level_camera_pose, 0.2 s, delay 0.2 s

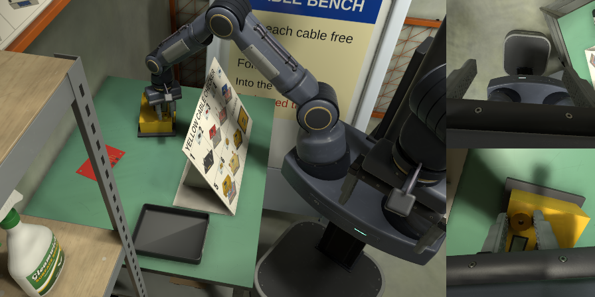R -164 904 970, 0 100 1, -92 0 -39, 32. L 252 477 299, 0 100 0, -75 0 66, 110. Base. Camera 987, 3 74 67, 100 -4 0
R459726493500600501408500461032 L563619325500600500425500566110 B500500500

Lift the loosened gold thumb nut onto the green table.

R459726492501600500401501490032
